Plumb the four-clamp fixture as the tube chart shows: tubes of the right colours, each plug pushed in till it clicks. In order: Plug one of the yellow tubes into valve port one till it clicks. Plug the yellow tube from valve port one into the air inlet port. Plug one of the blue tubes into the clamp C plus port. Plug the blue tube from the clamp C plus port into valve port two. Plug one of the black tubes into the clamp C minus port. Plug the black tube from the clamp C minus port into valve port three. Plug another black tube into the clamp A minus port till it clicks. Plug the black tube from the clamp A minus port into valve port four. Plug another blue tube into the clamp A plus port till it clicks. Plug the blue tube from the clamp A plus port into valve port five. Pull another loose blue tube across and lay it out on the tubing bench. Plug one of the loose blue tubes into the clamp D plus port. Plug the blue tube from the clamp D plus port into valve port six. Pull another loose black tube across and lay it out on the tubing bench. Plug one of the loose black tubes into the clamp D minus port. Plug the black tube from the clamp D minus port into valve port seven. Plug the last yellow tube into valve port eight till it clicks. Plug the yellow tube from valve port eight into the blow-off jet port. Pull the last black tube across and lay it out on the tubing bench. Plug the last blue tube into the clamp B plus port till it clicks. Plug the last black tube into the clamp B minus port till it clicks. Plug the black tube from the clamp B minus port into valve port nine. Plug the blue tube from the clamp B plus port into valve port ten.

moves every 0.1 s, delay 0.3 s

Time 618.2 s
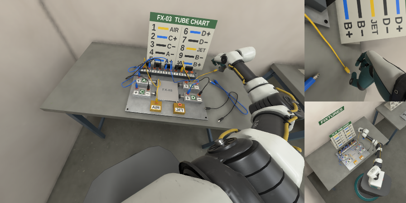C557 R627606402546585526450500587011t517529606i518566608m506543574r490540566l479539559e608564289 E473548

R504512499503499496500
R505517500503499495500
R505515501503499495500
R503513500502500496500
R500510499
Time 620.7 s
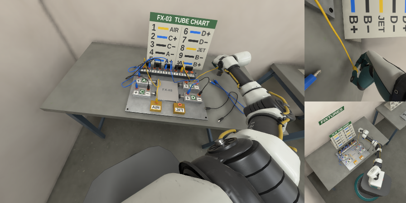C557 R630610403552580530449500586001t518534606i518558608m506543567r490540560l479540554e607569289 E473548

R499496497r499501499l500501499
R498486496498500498500
R497472494495500497500
R492455491492502498500m500501499r500502499
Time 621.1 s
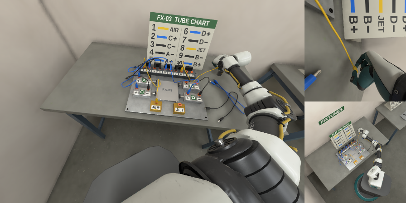C557 R630610403552580530449500586002t518534606i518558608m506544564r491541557l479541552e607568289 E473548

R486444486490504500500
R479440480489504504500t501507496i502493496
R475443474488502507500t501509495i502491495
R468453466485499511500t501511495i502490494
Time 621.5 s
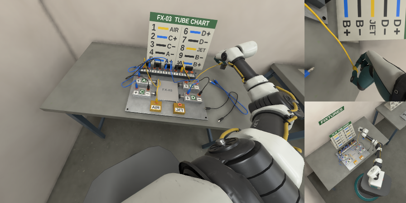C557 R628598401554581523451509587002t518534606i518558608m506545563r490542556l478542551e608564290 E473548

R461465460482496514500t501512494i502488493
R456479455479492512500t501513493i502487492
R453490453478488508500t502515492i502485491
R451497452478485504500i499486491
